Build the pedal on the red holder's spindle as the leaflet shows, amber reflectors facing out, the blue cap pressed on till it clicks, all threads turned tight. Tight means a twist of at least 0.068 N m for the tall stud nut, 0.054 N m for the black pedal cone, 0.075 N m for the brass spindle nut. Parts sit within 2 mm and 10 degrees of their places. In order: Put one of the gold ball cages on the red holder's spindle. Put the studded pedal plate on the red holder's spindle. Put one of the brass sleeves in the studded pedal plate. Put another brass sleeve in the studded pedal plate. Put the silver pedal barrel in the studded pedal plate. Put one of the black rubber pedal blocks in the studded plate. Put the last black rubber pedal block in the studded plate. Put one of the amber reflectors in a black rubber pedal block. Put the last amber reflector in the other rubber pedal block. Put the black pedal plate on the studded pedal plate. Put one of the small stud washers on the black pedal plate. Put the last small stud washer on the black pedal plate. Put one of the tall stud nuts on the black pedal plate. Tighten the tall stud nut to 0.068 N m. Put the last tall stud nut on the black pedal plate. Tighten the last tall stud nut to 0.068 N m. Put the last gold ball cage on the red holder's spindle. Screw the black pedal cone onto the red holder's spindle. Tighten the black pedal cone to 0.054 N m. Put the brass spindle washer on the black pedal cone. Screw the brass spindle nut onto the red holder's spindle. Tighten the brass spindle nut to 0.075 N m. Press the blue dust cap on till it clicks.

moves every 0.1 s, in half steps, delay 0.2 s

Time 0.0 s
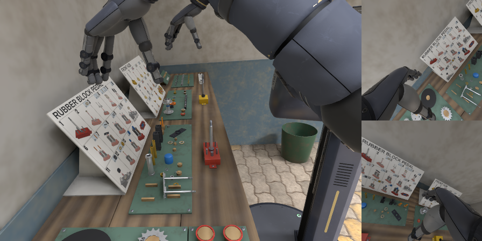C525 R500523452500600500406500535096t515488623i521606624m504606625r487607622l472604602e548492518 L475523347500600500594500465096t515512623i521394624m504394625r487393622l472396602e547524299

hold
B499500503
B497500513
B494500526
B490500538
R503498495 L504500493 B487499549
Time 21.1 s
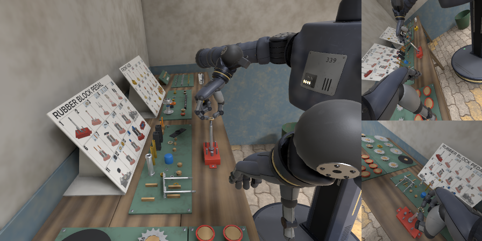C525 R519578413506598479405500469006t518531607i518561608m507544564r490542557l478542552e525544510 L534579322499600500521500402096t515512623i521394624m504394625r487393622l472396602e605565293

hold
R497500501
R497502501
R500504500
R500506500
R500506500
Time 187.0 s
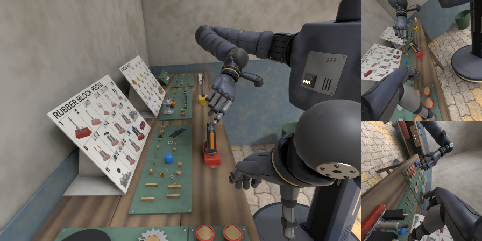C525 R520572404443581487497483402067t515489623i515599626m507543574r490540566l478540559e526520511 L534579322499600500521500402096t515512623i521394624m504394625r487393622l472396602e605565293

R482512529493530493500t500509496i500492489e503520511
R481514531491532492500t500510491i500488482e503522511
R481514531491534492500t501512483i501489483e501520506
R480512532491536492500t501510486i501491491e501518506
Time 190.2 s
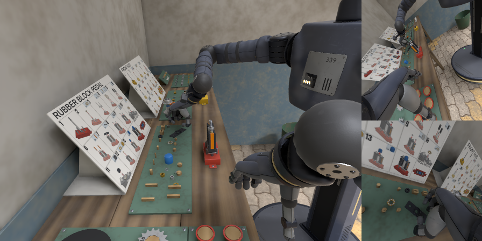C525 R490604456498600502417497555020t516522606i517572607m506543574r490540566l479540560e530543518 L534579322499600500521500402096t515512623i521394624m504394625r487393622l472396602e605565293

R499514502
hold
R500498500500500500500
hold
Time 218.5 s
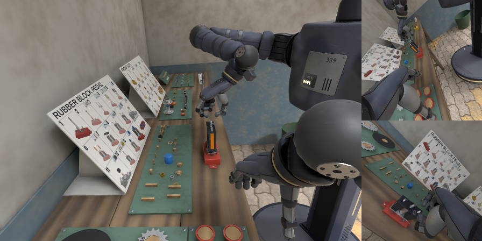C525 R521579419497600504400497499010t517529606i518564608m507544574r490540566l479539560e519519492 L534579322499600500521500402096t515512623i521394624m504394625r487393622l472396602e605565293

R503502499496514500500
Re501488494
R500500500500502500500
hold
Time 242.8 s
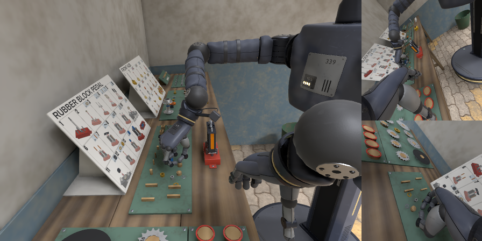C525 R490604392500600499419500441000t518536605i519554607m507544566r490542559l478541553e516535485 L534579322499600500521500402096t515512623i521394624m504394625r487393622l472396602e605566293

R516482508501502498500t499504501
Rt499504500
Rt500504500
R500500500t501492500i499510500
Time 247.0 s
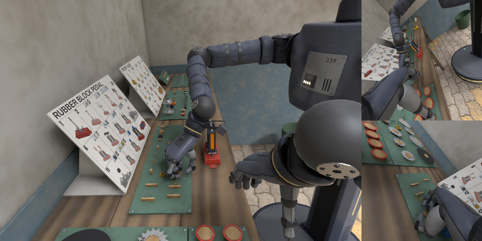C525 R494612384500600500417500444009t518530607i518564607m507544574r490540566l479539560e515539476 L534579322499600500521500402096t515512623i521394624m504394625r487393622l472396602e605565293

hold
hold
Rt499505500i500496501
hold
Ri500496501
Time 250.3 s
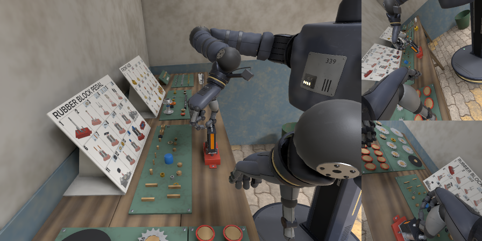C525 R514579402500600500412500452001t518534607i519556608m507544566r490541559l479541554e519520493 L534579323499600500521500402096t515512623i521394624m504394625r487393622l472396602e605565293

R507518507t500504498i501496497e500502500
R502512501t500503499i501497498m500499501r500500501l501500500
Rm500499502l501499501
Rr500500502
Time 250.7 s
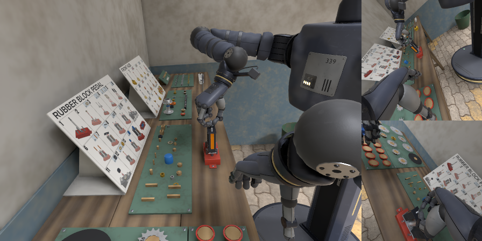C525 R519581406500600500412500453001t517534607i519556608m507545565r490542558l478542553e520520496 L534579323499600500521500402096t515512623i521394624m504394625r487393622l472396602e605565293

Rt500503498l500499501
hold
hold
hold
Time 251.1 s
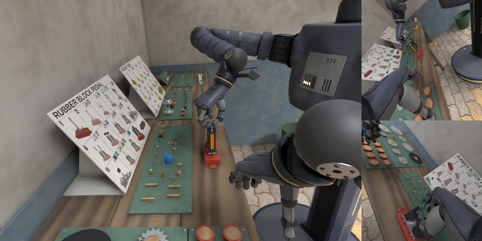C525 R519581406500600500412500453001t517534607i519556608m507544567r490542560l478540554e520520496 L534579323499600500521500402096t515512623i521394624m504394625r487393622l472396602e605565293

R499502502
hold
R499504502
R500504500
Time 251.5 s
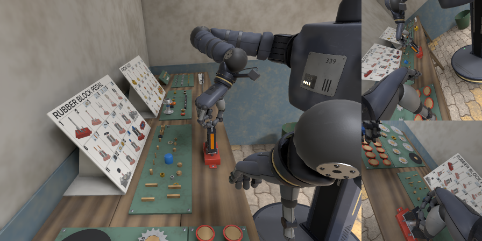C525 R519582406500600500412500453001t517534607i519556608m507544567r490542560l478540554e520520496 L534579322499600500521500402096t515512623i521394624m504394625r487393622l472396602e605565293

R500504500
hold
hold
hold
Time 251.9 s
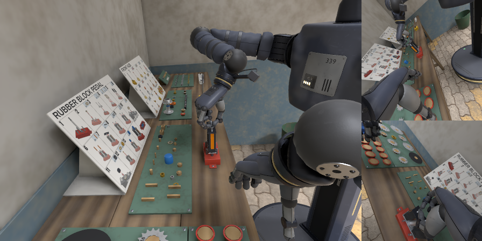C525 R519582406500600500412500453001t517534607i519556608m507544567r490542560l478540554e520521496 L534579322499600500521500402096t515512623i521394624m504394625r487393622l472396602e605565293

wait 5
R500500500
R500502500
R500506500
R500508500
R500506500
R500504500
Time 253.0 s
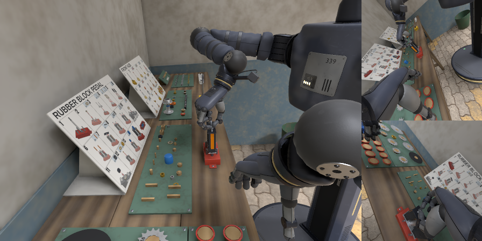C525 R518583406500600500412500453001t517534607i519556608m507544567r490542560l478540554e520521496 L534579322499600500521500402096t515512623i521394624m504394625r487393622l472396602e605565293

hold
R500502500
hold
hold
Rt500502499m500500501
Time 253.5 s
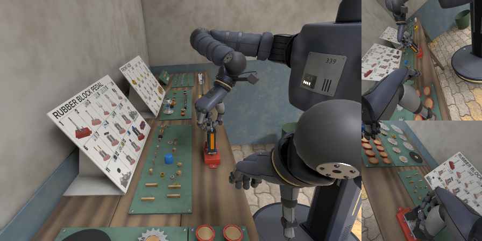C525 R518584406500600500412500453001t517534607i519556608m507544567r490542560l478540554e519522496 L534579322499600500521500402096t515512623i521394624m504394625r487393622l472396602e605565293

Rt500501500i500499500
Rt500499500i500501500m500500499
Rt500498500i500503500m500500499
Rt500496500i500504500
Rt500497500i499506500m500500503r500500502l500500502
Rt500499500m500500505r500498503l500499503
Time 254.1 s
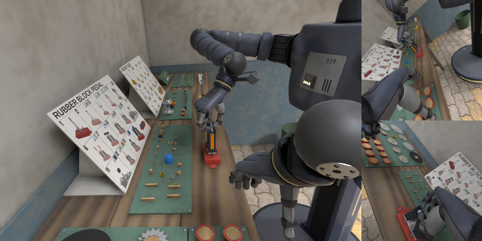C525 R518584406500600500412500453003t517533607i519558608m507544567r490542560l478540554e519522495 L534579322499600500521500402096t515512623i521394624m504394625r487393622l472396602e605565293

Rm499500506r500499504l501499504
Rr500499503
Rm500500503
Rr500500502l500500501
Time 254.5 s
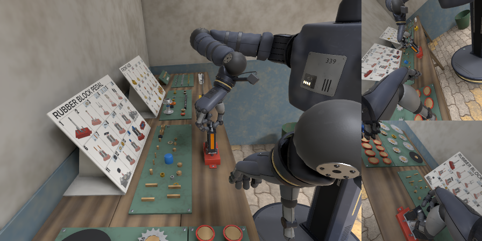C525 R518584406500600500412500453007t517531607i518563608m506544573r490541564l479539558e519522495 L534579322499600500521500402096t515512623i521394624m504394625r487393622l472396602e605565293

Rm500500501l500500501
hold
R502498501
R502486501
R498472503t500499500i499501500
R492470514500496500500
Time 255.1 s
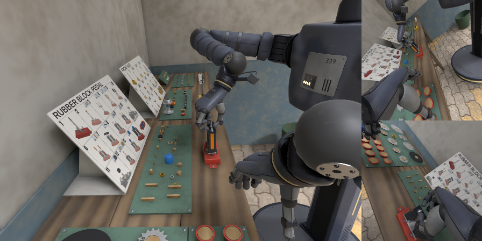C525 R519583406500600500412500453007t517531607i518563608m506543574r490541566l478539559e520521496 L534579322499600500521500402096t515512623i521394624m504394625r487393622l472396602e605565293

R483474527500488500500i500501500
R470480547500480500500
R460486564500474500500
R451490578500470500500e557510602
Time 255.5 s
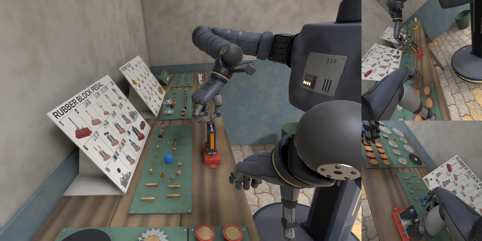C525 R516578410500600500415500448009t517530607i518564608m506543574r490541566l478539559e522520501 L534579322499600500521500402096t515512623i521394624m504394625r487393622l472396602e605565293

R447490585500466500500
R446492586500464500500
R445500584500464500500
R447514580500464500500
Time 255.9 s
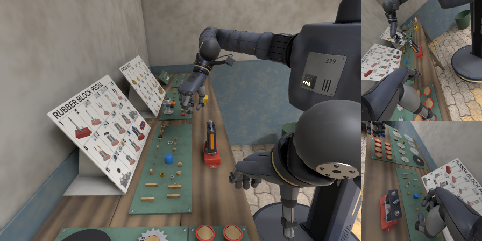C525 R505575427500600500429500429009t517530607i518564608m506543574r490541566l478539559e533522522 L534579323499600500521500402096t515512623i521394624m504394625r487393622l472396602e605565293

R450530577500462500500
R454546573500462500500
R455558571502464501500
R457564570502464501500
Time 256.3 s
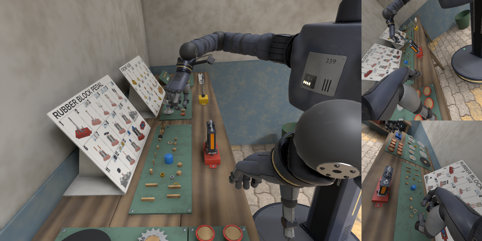C525 R494580445501600500451500413009t517530607i518564608m506543574r490541566l478539559e544528534 L534579323499600500521500402096t515512623i521394624m504394625r487393622l472396602e605565293

R458566568500464500500
R458564568499464502500e488516493
R460562564501464503500e481512486
R464554553501470503500
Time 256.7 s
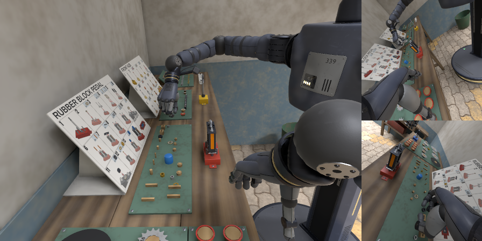C525 R485594460501600500476500403009t517530607i518564608m506543574r490541566l478539559e546534536 L534579323499600500521500402096t515512623i521394624m504394625r487393622l472396602e605565293

R472544541500476500500
R483534527500484500500
R492528514502492501500
R500516504
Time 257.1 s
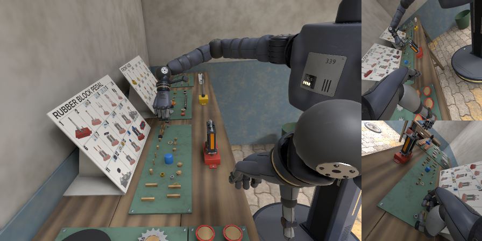C525 R477606472500600499497499400009t517530607i518564608m506543574r490541566l478539559e541538532 L534579322499600500521500402096t515512623i521394624m504394625r487393622l472396602e605566293

hold
hold
hold
hold
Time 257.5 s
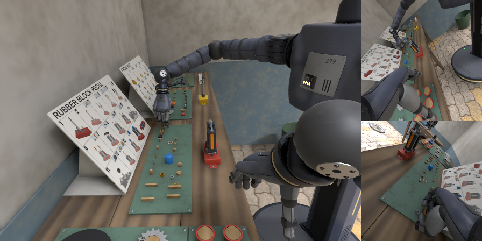C525 R477608472500600500498500400009t517530607i518564608m506543574r490541566l478539559e541538532 L534579322499600500521500402096t515512623i521394624m504394625r487393622l472396602e605566293

R500508500
R500516500
R500520500
R500522500
R500518500
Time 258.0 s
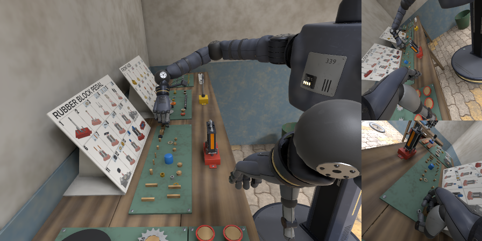C525 R477610472500600500498500400009t517530607i518564608m506543574r490541566l478539559e541539531 L534579322499600500521500402096t515512623i521394624m504394625r487393622l472396602e605566293

R500512500
hold
hold
Rt500504500i500496500
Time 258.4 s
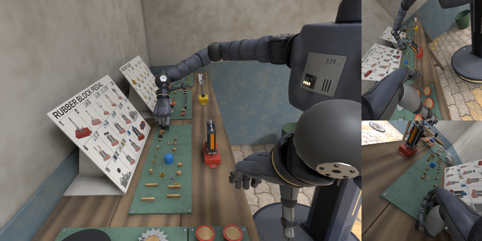C525 R477613472500600500498500400009t517530607i518564608m506543574r490541566l478539559e540541531 L534579323499600500521500402096t515512623i521394624m504394625r487393622l472396602e605566293

Rt500505500i500495500
Ri500495500
Ri500495500
Ri501495500
Rt500501500i501494500
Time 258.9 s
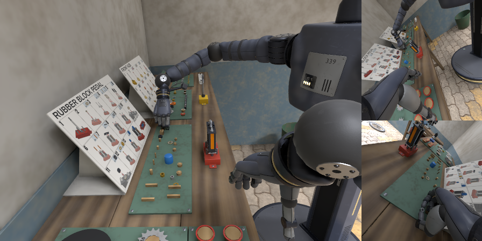C525 R477613472500600500498500400002t517534607i518560608m506543574r490541566l478539559e540540531 L534579322499600500521500402096t515512623i521394624m504394625r487393622l472396602e605566293

Rt500499499i500499499
Rt501502497i500498497m500500498r500500498l501501498
Rt501503497i500497497m500500497r500500497
Rt501504498i501495498m500500497l501500497
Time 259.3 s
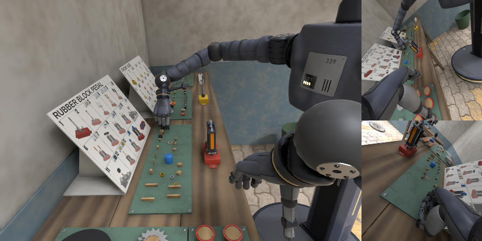C525 R477613472500600500498500400001t517534607i519557608m506543574r490541566l478539559e540540531 L534579322499600500521500402096t515512623i521394624m504394625r487393622l472396602e605566293

Ri501496499m500500497r500500497l501500498
Rt501504499m500500497r500500497l500500498
Ri500496498m500500497l500500498
Rt500505498m500500497r500500497l500500498
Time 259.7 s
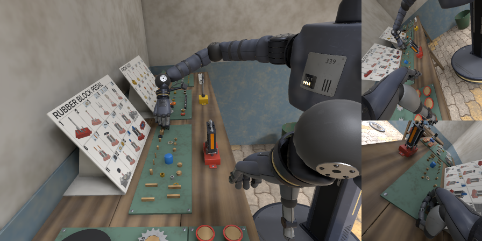C525 R477613472500600500498500400000t518535606i519556608m506544571r490541563l479539556e540540531 L534579323499600500521500402096t515512623i521394624m504394625r487393622l472396602e605566293

R500492500
R501484498i501495498m500500497r500501497l500501498
R501478498
R505476496500502500500m500500497r500501498l500501498
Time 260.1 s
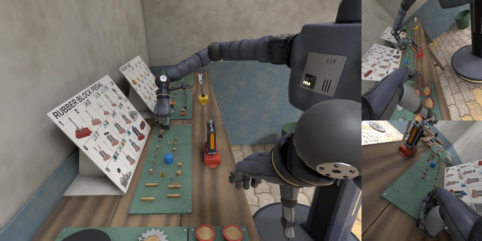C525 R477613472500600500498500400000t518535606i519556608m506544567r490540559l479540554e540540531 L534579323499600500521500402096t515512623i521394624m504394625r487393622l472396602e605566293

R510476487500506500500
R518474478500512500500
R532472461500518500500m500501499r500501499l500501499
R543468449500526500500
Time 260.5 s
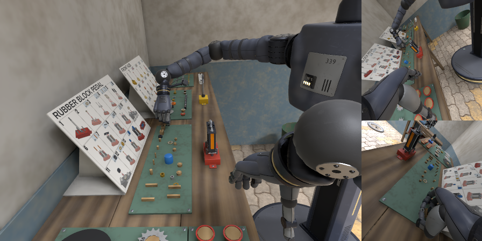C525 R478607470500600500495500400000t517535606i519556608m506544564r490541557l478541552e542538533 L534579323499600500521500402096t515512623i521394624m504394625r487393622l472396602e605566293

R554462437500532500500e521478520
R558458430500536500500e519478514
R561456425498536499500e510480506
R563456426498536499500e500484500
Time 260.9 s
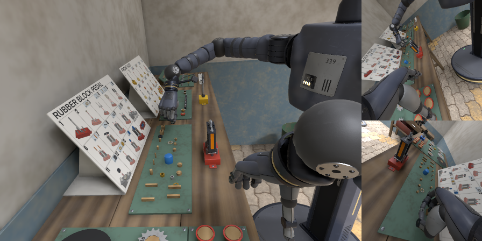C525 R487601460500600501478501403000t517535606i519556608m506545563r490542556l478542551e546535536 L534579323499600500521500402096t515512623i521394624m504394625r487393622l472396602e605565293

R560456427498538499500e489484491
R560456427500538500500e477480481
R560458427500538500500e463476465
R560458427500538500500
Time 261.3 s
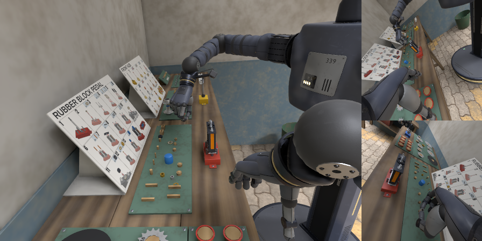C525 R500591444500600500452500412000t517535606i519556608m506545563r490542556l478542551e546531536 L534579323499600500521500402096t515512623i521394624m504394625r487393622l472396602e605565293

R554460432498534499500
R547466440498530499500
R538476455501524498500
R527488468501518498500
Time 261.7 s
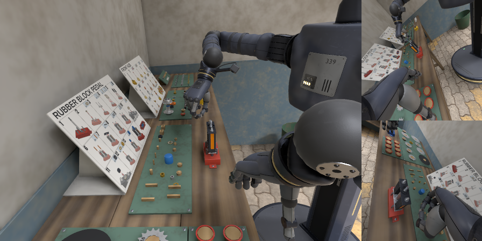C525 R514581427500600500429500430000t517535606i519556608m506545563r490542556l478542551e534525523 L534579322499600500521500402096t515512623i521394624m504394625r487393622l472396602e605566293

R514504481
R507514493500504500500
R503512499
Rt501504499i501495497r499501499
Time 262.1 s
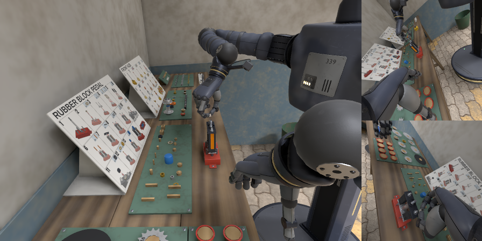C525 R519580421500600500422500438000t517535606i519556608m506545563r490542556l478542551e529523517 L534579322499600500521500402096t515512623i521394624m504394625r487393622l472396602e605566293

hold
hold
hold
hold
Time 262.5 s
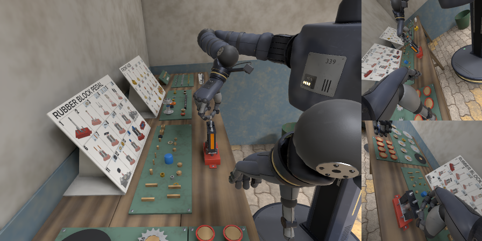C525 R519581420500600500421500439000t518535606i519556608m506545563r490543556l478542551e529524516 L534579322499600500521500402096t515512623i521394624m504394625r487393622l472396602e605566293

hold
R500502500
R497502501
R497504501
R500506500
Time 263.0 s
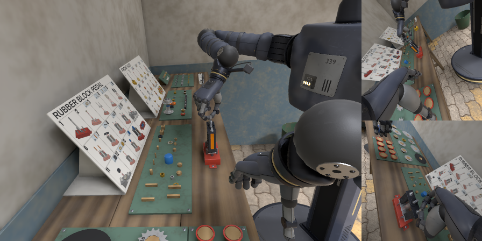C525 R519581420500600500421500439000t518535606i519556608m506545563r489543556l478542551e529524516 L534579322499600500521500402096t515512623i521394624m504394625r487393622l472396602e605566293

R500508500
R500508500
R500508500
R500508500
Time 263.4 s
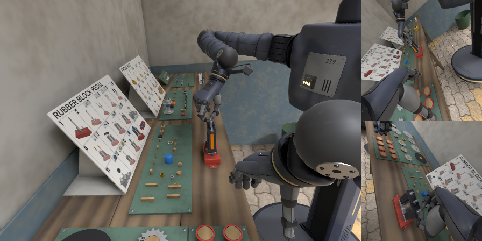C525 R519583421500600500421500439000t518535606i519556608m506545563r489543556l478542551e529525516 L534579322499600500521500402096t515512623i521394624m504394625r487393622l472396602e605566293

R500508500
R500508500
hold
hold
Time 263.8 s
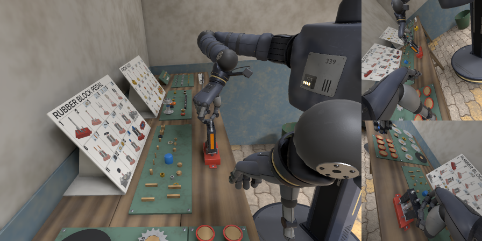C525 R519585420500600500421500439001t518534607i519555608m506545563r489543556l478542551e528526516 L534579323499600500521500402096t515512623i521394624m504394625r487393622l472396602e605566293

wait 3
R501504503501544498500t500502499i500498499e478492463
R502504504501588498500t500499500i500499500
R503504502500604500500i501500500e453490395
R504502500502604501500i501500500e458490386
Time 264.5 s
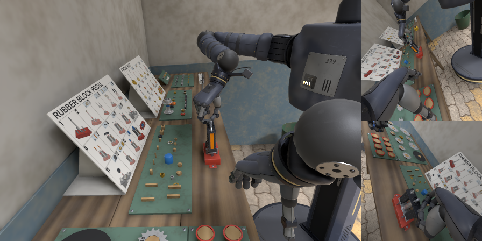C525 R519585421501600500410501457001t518534606i519556608m506545563r489543556l478542551e524525508 L534579323499600500521500402096t515512623i521394624m504394625r487393622l472396602e605565293

R504500500502604501500t500501500i500500499e472458383
R504498500502594501500t500499500i499501500e490430392
R502496501503540502500t500496501i499504500e502442447
R500496500502480501500t500495501i499504500
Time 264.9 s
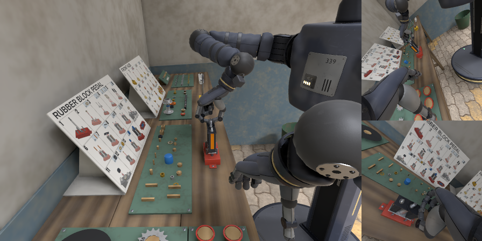C525 R520585421501600499405501532002t517533607i519556608m506545563r489543556l478542551e518517485 L534579323499600500521500402096t515512623i521394624m504394625r487393622l472396602e605565293

R499496502500452500500t501497500
R498496503500446500500t501502499i500502500m500499503r500498502l500499502
R500496500500444500500t500503499m500499507r500499504l500499503e515494554
R502496497500450500500i500501500m500499509r501497505l501498506
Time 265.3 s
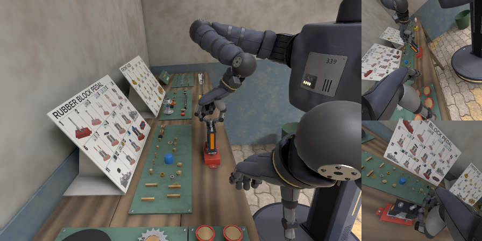C525 R520585421500600500402500520009t518529607i518561608m506545563r489543556l478542551e520514491 L534579323499600500521500402096t515512623i521394624m504394625r487393622l472396602e605565293

R507498500500470500500r500499506l501499504
R511500505t500501500m500500505r500500504l500500503
R512500515500498500500r500500504l500500502
R507500523r500500502
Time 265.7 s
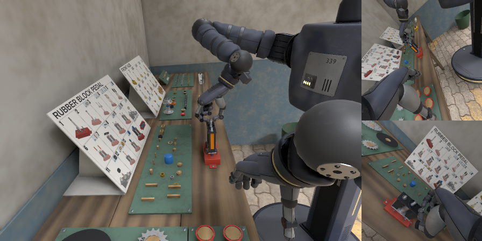C525 R521584421500600500400500490006t518532607i518562608m506543572r490540562l478540556e522513498 L534579323499600500521500402096t515512623i521394624m504394625r487393622l472396602e605565293

R483500515r500500502
R464500501l501500501
R476502485r500500501
R498500473e490494470
